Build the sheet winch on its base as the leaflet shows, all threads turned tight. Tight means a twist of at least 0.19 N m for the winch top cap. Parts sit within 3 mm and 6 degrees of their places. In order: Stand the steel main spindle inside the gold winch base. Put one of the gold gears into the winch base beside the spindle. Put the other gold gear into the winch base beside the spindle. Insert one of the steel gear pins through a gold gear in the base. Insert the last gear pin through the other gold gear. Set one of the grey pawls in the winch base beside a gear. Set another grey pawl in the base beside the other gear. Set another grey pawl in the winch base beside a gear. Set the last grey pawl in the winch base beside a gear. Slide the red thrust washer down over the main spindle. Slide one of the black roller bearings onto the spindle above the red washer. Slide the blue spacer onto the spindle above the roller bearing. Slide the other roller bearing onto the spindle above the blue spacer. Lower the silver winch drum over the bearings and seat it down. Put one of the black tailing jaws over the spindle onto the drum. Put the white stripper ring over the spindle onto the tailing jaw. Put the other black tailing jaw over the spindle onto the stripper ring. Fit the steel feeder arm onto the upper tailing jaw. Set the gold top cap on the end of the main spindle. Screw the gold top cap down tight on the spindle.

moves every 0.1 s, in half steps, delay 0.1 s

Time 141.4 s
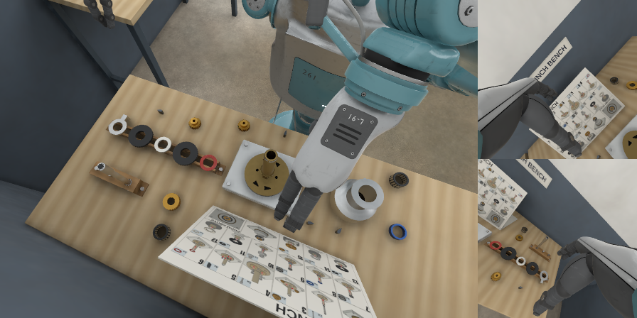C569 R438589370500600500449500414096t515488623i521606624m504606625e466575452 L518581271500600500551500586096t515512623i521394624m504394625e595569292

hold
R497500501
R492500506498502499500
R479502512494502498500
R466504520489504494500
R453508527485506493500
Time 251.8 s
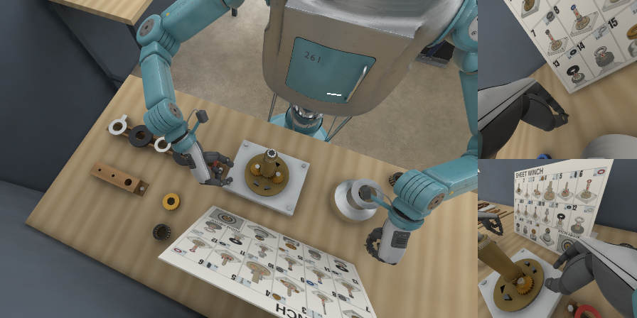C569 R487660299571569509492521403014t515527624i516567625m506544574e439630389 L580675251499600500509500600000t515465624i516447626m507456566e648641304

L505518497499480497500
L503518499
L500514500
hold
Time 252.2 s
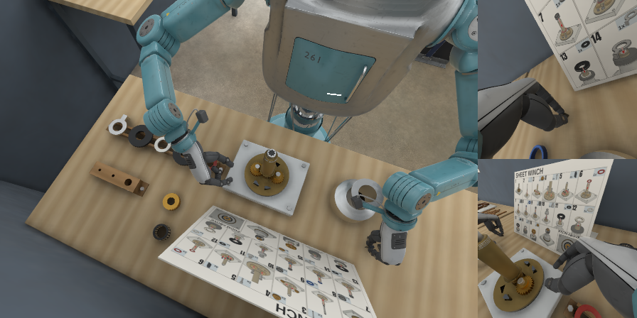C569 R487660299571569509492521403014t515527624i516567625m506544574e439630389 L581677250500600500487500599000t515465624i516447626m507456566e644643304

hold
hold
Lt501497499i501503499
Lt500499500i500501500
Lt500501500i500499500
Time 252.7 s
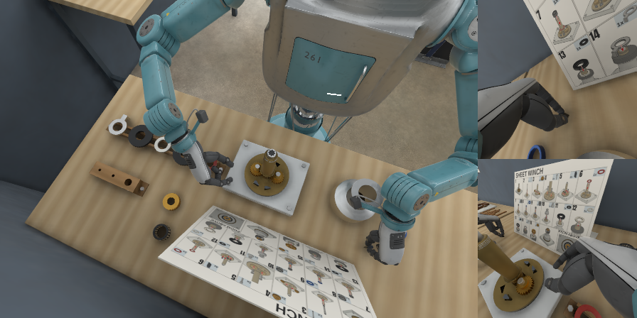C569 R487660299571569509492521403014t515527624i516567625m506544574e439630389 L581678250500600500488500599000t515465625i516446626m507456566e644644304

Lt500502500i500499500
Lt500503500i500498500
Lt500503500i499497500
Lt500508500i498489500m500500503
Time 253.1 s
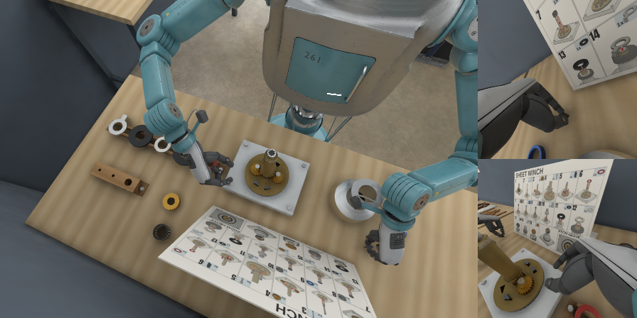C569 R487660299572569509492521403014t515527624i516567625m506544574e439630389 L581678250500600500488500599002t515467625i516445626m507456566e644644304

Lt500510500i499487499m500500505
Lt500507500m500500505
Lt500502500m500500505
Li500498500
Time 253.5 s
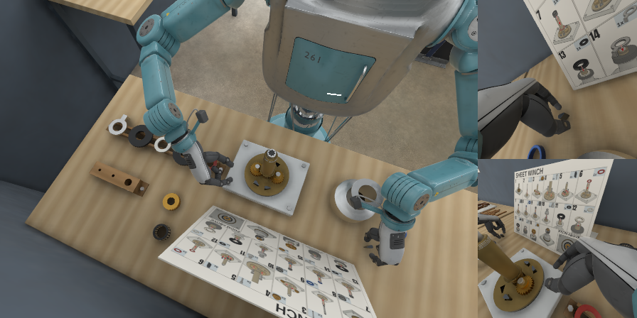C569 R487660299571569509492521403014t515527624i516567625m506544574e439630389 L581678250500600500488500599016t515476625i515433625m507456570e644644304

hold
hold
Lm499500501
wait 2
L500490500499502502500
L500474500501506503500
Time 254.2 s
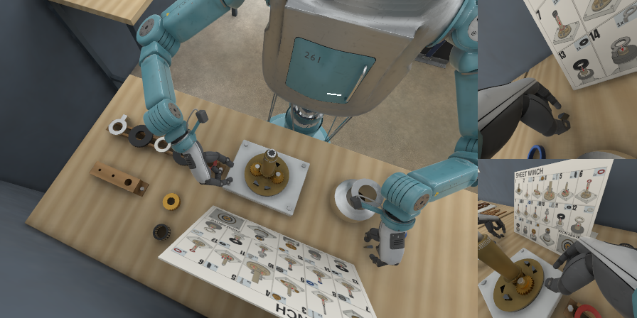C569 R487660299571569509492521403014t515527624i516567625m506544574e439630389 L581678250500600500488500599016t515475625i515431625m506456574e644644304

L503468499501516504500
L504474499499532508500e544472502
L506486500501548511500e561464512
L506492500502558513500e567460515
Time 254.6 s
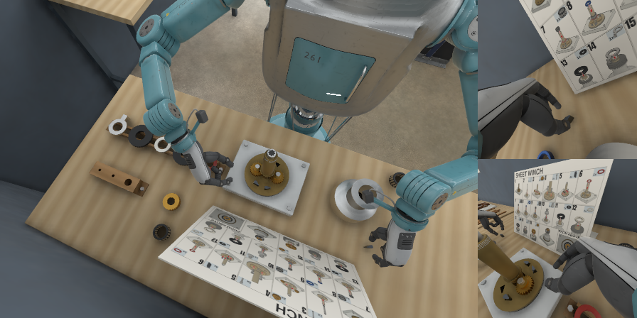C569 R487660299572569509492521403014t515527624i516567625m506544574e439630389 L582673250496600500505500600016t515475625i515431625m506456574e649640304

L507496498505562516500
L507498498507564517500
L505494497508566515500
L505496497508566513500
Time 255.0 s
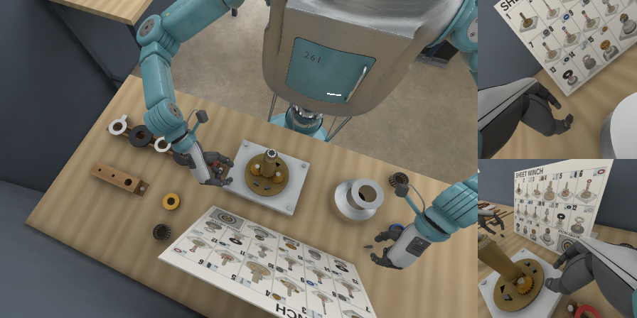C569 R487660299572569509492521403014t515527624i516567625m506544574e439630389 L583672250487599508548499588016t515475625i515431625m506456574e661632306

L506496496510564514500
L504496495513564513500
L501496496513564511500
L501496498514564509500
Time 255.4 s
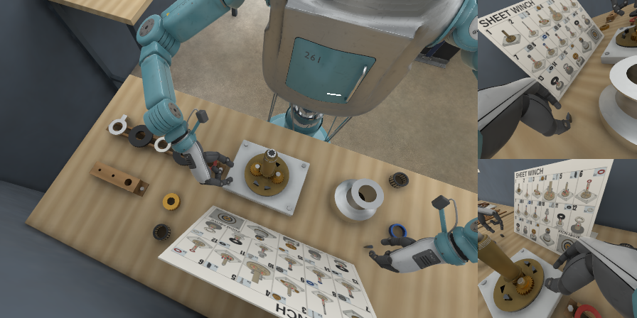C569 R487660299571569509492521403014t515527624i516567625m506544574e439630389 L584671249485596522582499557016t515475625i515431625m506456574e661628304

L501496498513560506500
L500496500511552504500
L500504500508538502500
L500516500506522502500
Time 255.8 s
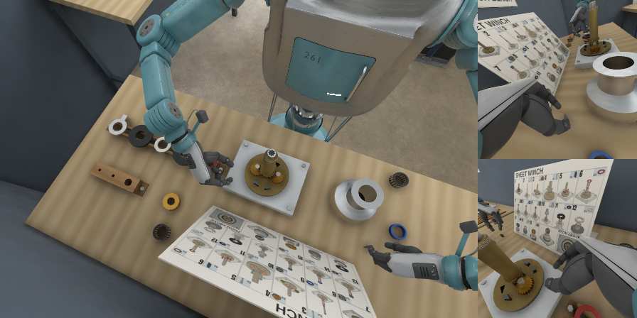C569 R487660299571569509492521403014t515527624i516567625m506544574e439630389 L584670250492594534597500523016t515475625i515431625m506456574e649629296

L500520500503510499500
hold
hold
hold
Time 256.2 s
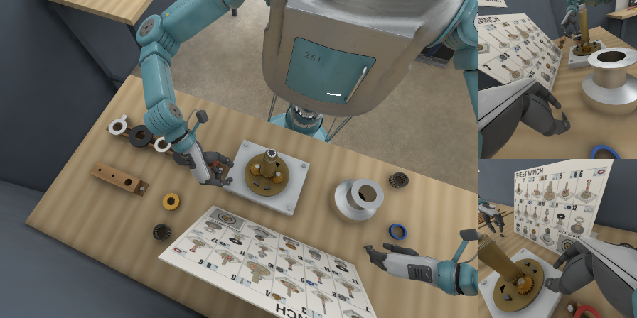C569 R487660299571569509492521403014t515527624i516567625m506544574e439630389 L584673250495593537599500513016t515475625i515431625m506456574e644630294

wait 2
L499500502494500500500
L497500501488500498500
L497502503480502498500
L496502505473502498500
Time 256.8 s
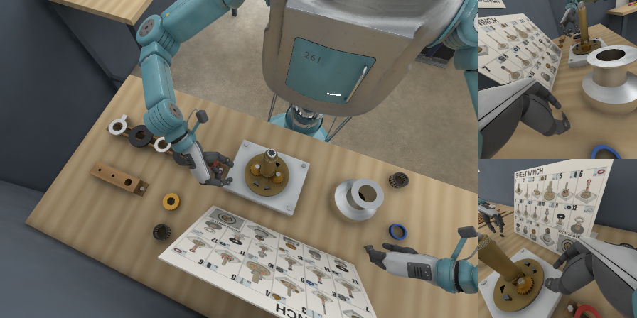C569 R487660299572569509492521403014t515527624i516567625m506544574e439630389 L584673250496594533599500513016t515475625i515431625m506456574e646630295

L494504506467502498500
L494504506463502496500
L493504508463504496500
L493504508465504497500
